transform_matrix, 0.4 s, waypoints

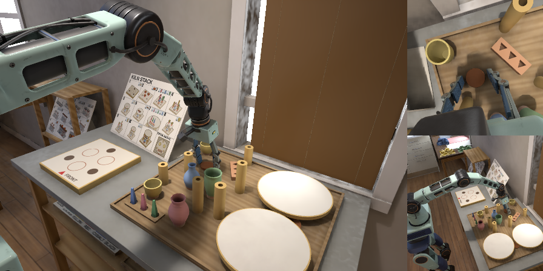R 734 59 33, 25 -1 -97, 1 -100 1, 68. Base. Camera 55 -403 539, 73 52 -44, 59 -81 2
matrix: 0.969 0.008 0.245 0.734 0.010 -1.000 -0.008 0.059 0.245 0.010 -0.969 0.033; gripper: 0.068
base: 0.000 0.000 0.000

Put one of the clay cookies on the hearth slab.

matrix: 0.969 0.008 0.246 0.734 0.010 -1.000 -0.007 0.059 0.245 0.010 -0.969 0.034; gripper: 0.042
